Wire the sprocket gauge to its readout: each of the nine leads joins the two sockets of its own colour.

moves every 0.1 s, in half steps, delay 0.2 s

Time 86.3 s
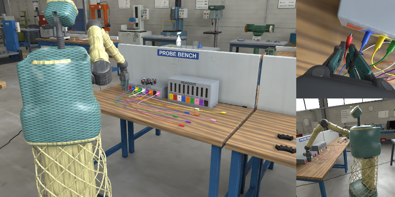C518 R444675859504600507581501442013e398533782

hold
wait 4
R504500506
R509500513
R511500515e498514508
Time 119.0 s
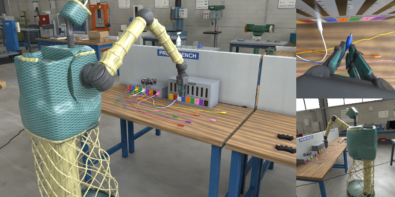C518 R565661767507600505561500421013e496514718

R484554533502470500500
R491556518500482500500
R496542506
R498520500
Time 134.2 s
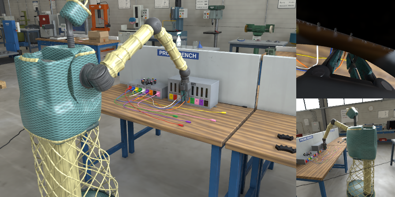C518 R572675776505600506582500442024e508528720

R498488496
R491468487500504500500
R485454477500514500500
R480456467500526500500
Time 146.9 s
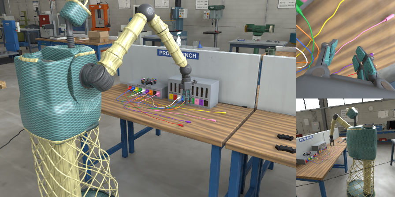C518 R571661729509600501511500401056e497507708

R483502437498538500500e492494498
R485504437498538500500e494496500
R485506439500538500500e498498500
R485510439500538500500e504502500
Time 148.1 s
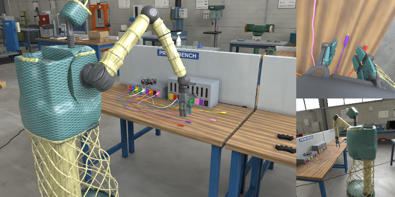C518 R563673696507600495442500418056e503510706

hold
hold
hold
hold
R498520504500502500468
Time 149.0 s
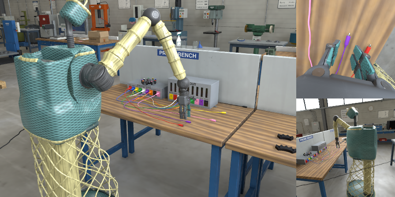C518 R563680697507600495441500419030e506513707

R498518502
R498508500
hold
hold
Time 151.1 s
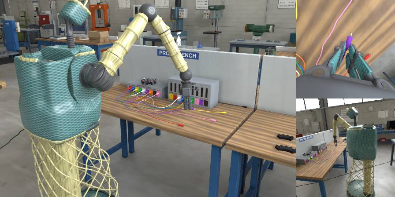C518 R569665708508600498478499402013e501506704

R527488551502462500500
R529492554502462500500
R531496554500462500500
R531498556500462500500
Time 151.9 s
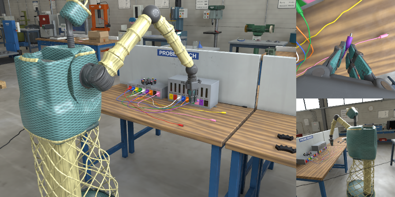C518 R581661731507600502535500406013e507510702

R529508556502462500500
R527514553502462500500
R527520549502462500500
R526536545500464500500
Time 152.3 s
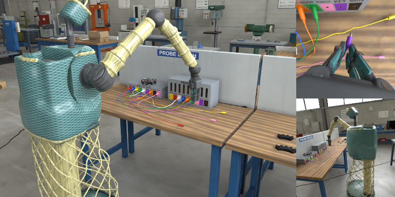C518 R588662743506600504561500421013e513516702

R520548539500470500500
R511550523502482498500
R502540506502494498500
R498522498
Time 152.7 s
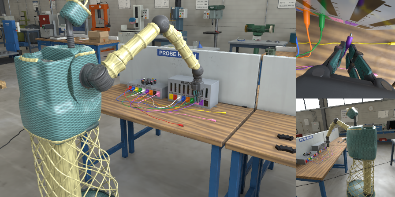C518 R593669752504600505579500439013e521526703

hold
R498498502500500500500
hold
hold
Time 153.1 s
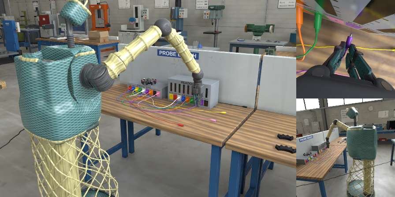C518 R594675753505600506581500442013e524530703

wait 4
R504498508
R509496516
R509496516
R507500512
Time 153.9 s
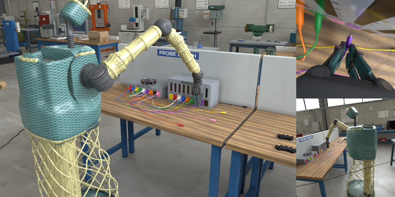C518 R594675754504600506581500442013e524530704

R509500513502500498500
R509498515
R511496517504500498500
R513498519504500496500
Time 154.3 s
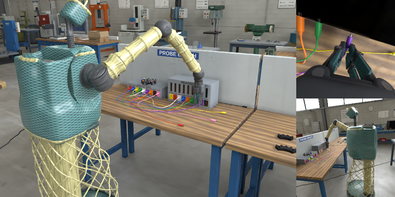C518 R596675757504600506581500442013e524532705

hold
hold
R506496506502500498500
R504496504500500498500
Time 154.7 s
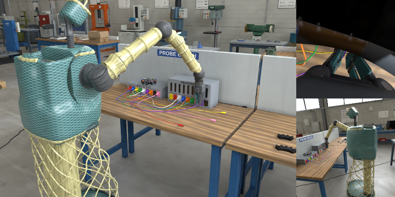C518 R597675759505600507581500442013e525533705

R502496502
hold
hold
R500498502
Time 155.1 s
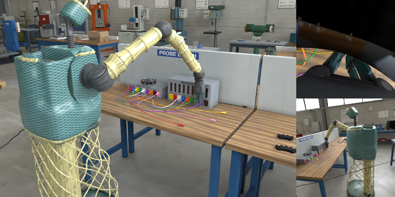C518 R597675759505600506581500442013e524533706

R498498500502500500500
R498496498
hold
hold
R498496500500500500511
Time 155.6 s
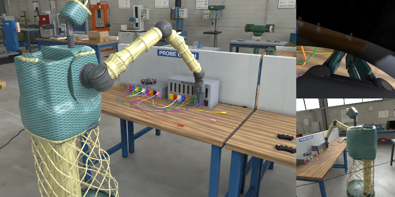C518 R597675759505600507581500442013e524533705

R498496498
R498498498
hold
R496488496
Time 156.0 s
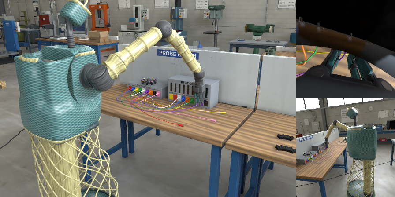C518 R597674758504600507581500442024e524533705

R491466489500502500500
R481450477500512498500e470454494
R472450460500526500500e460444498
R466458452500534500500e458446498
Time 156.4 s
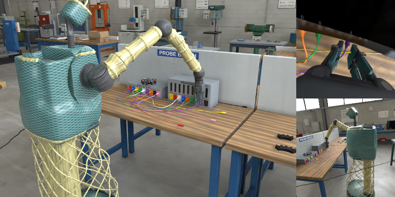C518 R596672757505600507581500441024e523530704

R465468448498538500500e460450496
R463480444498538500500e462458500
R463484444500538500500
R461490444500538500532
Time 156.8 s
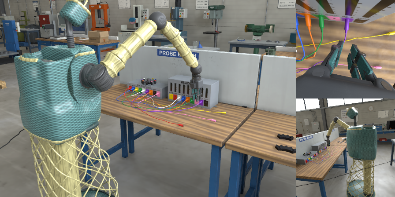C518 R590663747507600506565500424024e515518703

R461492442498538502500
R461496442498538502500
R461498440498538500500
R461498440500538500500
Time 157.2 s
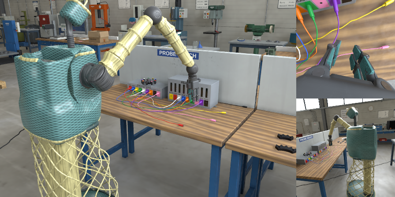C518 R582660735508600504542500409050e508510702

R461498440500538500500
R461498440498538500500
R459500440498538502500
R459498444500538500500
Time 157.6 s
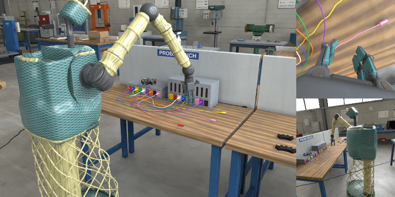C518 R575660724509600502517501402056e502505701

R459498440500538500500
R461500440498536500500
R461502442498536502500
R461504442498538502500
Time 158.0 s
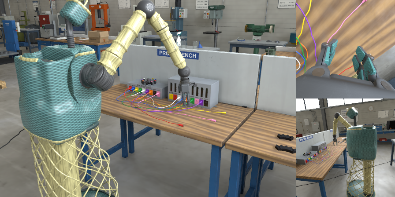C518 R565660709509600499485501401056e497501700

R461504442500538500500
R461508442500538500500
R463514444498538500500
R467526448498536500500
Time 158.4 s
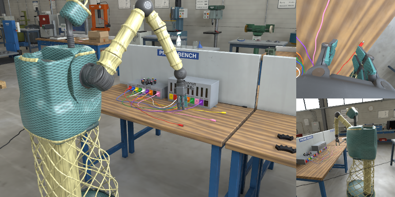C518 R557661696508600497459500409056e495498699

R470542454498534500500
R478550467500524500500
R489548483500512500500
R498532498
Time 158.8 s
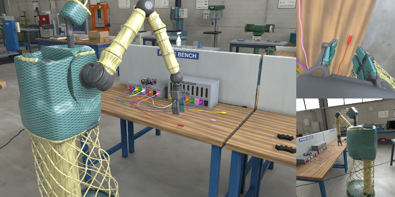C518 R551665686507600495438500422056e498500697

hold
hold
hold
hold
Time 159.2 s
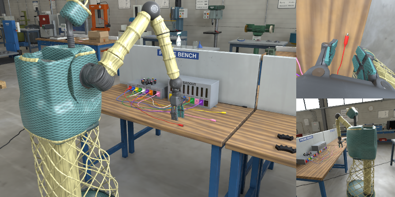C518 R549674683507600494431500427056e505504695

hold
R498500500
hold
hold
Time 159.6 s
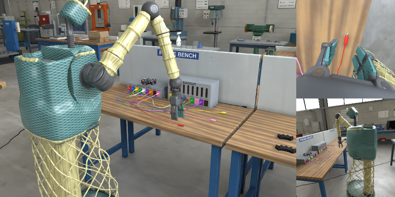C518 R549674683507600494432500427056e505504695

hold
hold
hold
R500522504500494500468
R502544506500488502500
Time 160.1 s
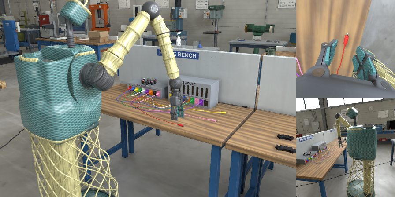C518 R549674683507600494432500427056e505503695

R502552504500488502500
R500546502
R498532500
R498518500
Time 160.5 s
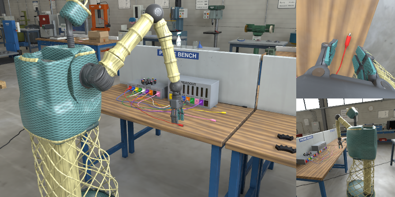C518 R549681684506600494436499423056e512509694

R500508502
R500504502500500500476
hold
hold
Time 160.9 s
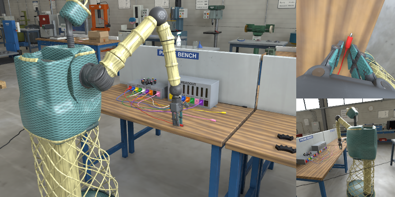C518 R549686684506600495437500422024e517512693

R498504498
hold
R498504498500500500500
hold
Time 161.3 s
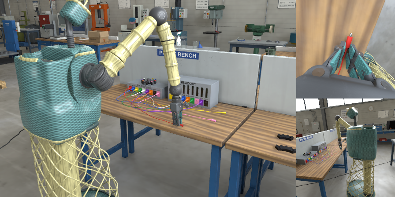C518 R549686684507600494437500422013e516512693

hold
R498480500500498502500
R498456506500496502500
R499432524500484500500
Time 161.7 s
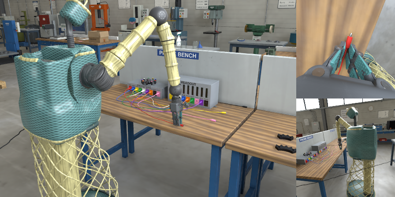C518 R549686684507600495437500422013e517512692

R496422540500472500500
R497424552500466500500e416454532
R499436558500462500500e424464528
R499452566500462500500e441476523
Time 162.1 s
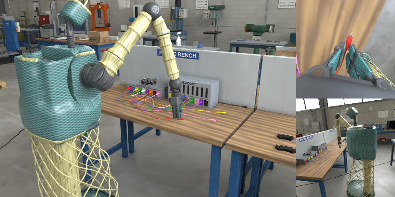C518 R549673688507600496447500416013e505503695

R498466574500464500500e457484520
R498476582500464500500
R496486586500462502500
R497494590502462500500
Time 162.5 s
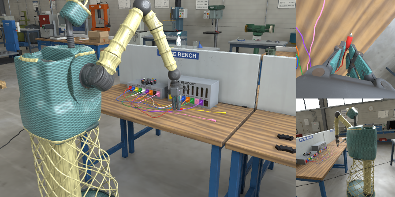C518 R548662702508600497472500404013e491497701

R497498592502462500500
R497498592502464500500
R495498594502464500500
R495500594502462500500
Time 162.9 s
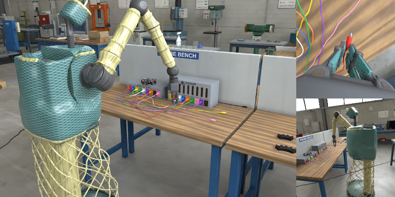C518 R547660721508600499500499400013e486498707

R497500592500462500500
R497500592500464500500
R497500594502464500500
R495500594502462500500
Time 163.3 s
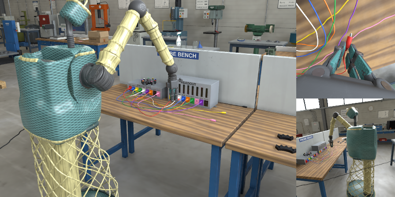C518 R546660741508600501527499404013e484502713

R497500592502462500500
R495504592502464500500
R495508592502464500500
R497512590500464500500
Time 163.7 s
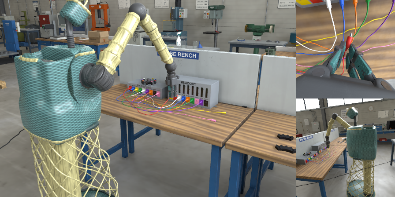C518 R545660762507600504553500415013e484506718

R498520584500464500500
R496540572502468500500
R497556556502474500500e527552529
R498554530502484500500e521544525
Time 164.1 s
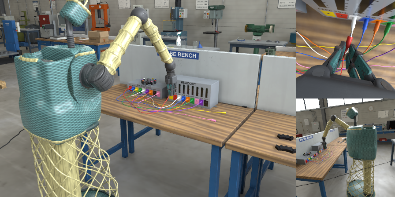C518 R545663781505600505573499432013e487514724

R499540510
R498520498
hold
hold
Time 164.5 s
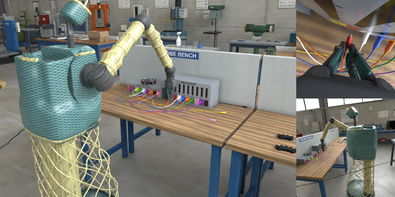C518 R544674789504600506582500442013e491523729

R500500500
hold
hold
hold
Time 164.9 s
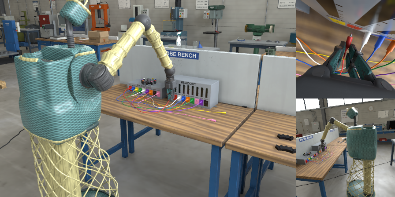C518 R544675788504600507582500442013e491523729

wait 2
R504500506
R509500513
R511500513
R509500513
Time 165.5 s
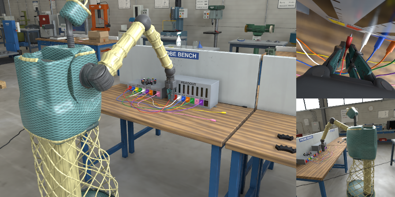C518 R545675789504600507582500442013e491524729

R509500513
R511498515502500498500
R511500517
R513500517
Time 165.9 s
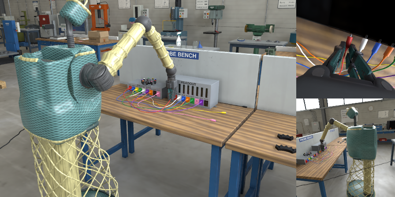C518 R547675792504600506582500442013e492526730

R511498517
hold
R504498506
R502498502502500498500
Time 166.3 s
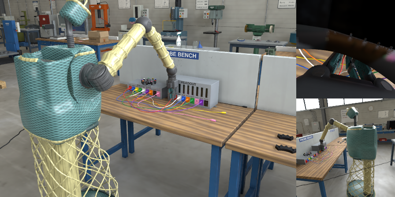C518 R548675793504600506582500442013e493527731

hold
hold
R500498500
R498498498500500500500
hold
